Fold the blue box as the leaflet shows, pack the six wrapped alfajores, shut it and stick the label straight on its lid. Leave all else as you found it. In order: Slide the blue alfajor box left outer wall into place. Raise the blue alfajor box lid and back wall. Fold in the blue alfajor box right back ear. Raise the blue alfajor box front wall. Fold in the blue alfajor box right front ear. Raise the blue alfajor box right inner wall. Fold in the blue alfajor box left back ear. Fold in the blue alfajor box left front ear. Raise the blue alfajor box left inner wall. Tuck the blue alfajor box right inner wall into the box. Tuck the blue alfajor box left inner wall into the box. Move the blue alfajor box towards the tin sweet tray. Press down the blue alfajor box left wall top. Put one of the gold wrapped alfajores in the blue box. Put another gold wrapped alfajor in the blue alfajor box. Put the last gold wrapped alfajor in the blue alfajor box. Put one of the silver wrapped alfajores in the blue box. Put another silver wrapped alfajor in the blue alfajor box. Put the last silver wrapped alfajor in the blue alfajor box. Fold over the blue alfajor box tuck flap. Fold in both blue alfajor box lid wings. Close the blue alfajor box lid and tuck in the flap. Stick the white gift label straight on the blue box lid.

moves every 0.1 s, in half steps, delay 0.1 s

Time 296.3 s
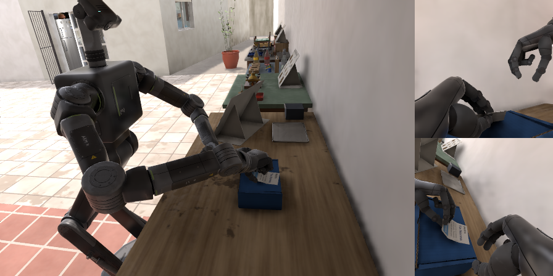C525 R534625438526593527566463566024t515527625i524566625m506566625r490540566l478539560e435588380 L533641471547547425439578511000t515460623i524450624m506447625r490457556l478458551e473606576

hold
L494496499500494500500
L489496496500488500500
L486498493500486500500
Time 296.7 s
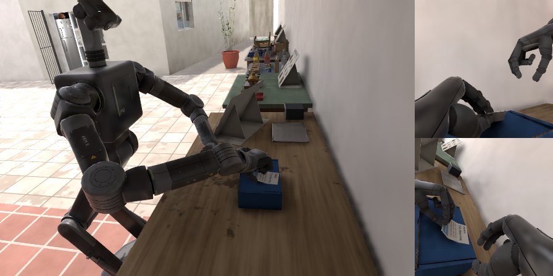C525 R534625438526593527566463566024t515527625i524566625m506566625r490540566l478539560e435588380 L533641471548547426438578509000t515460623i524450624m506447625r490457556l478458551e473606576

L487500495500484500500
L487498495500484498500
L487498497500486500500
L491498498500490500500
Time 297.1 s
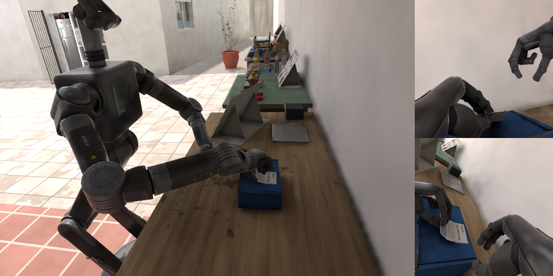C525 R533625438526593527566463566024t515527625i524566625m506566625r490540566l478539560e435588380 L531641470556547431438578503000t515460623i524450624m506447625r490457556l478458551e470610574

hold
hold
hold
R519508531490498510500t500501500
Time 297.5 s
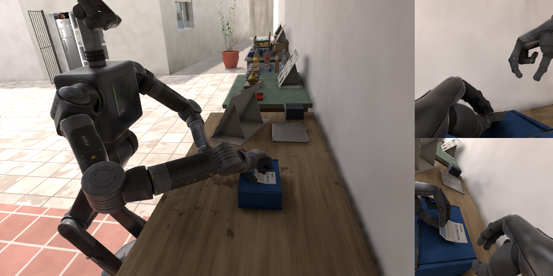C525 R534625438526593527566463566024t515527625i524566625m506566625r490540566l478539560e435588380 L530641470558547433438578501000t515460623i524450624m506447625r490457556l478458551e469611573

R539518557478496521500m500499500e583474551 L497496503
R557524580471494527500 L497498505500498500500
R556526578469494527500i500499501 L497498507
R549530575473494524500
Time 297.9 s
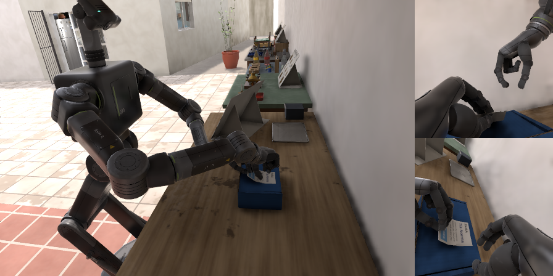C525 R541630448513598515567481571023t515528625i524566625m506566625r490540566l478539560e447585388 L530641470558547434438578500000t515460623i524450624m506447625r490457556l478458551e469611573

R542530569476496520500i500499500
R532532561483498514500
R524534554489498507500
R516538546495500503500
